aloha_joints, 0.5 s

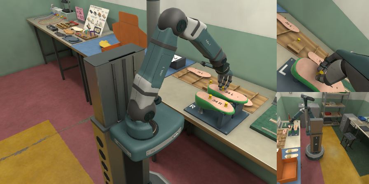R joints -83 17 115 11 0, 110 535 134, 0 0 -100, 12 99 0, 9, tips 15 34 125, 24 56 125, 6 59 126. Torso joints 540. Base. Camera 558 -409 748, -65 52 -55, 64 77 -4
[-1.450, 0.299, 2.008, 0.190, 0.003, 0.09, 0.015, 0.034, 0.125, 0.024, 0.056, 0.125, 0.006, 0.059, 0.126, 0.540, 0.000, 0.000, 0.000]

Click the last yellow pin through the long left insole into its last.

[-1.496, 0.288, 1.951, 0.266, 0.025, 0.27, 0.015, 0.026, 0.124, 0.024, 0.067, 0.125, 0.006, 0.068, 0.125, 0.540, 0.000, 0.000, 0.000]
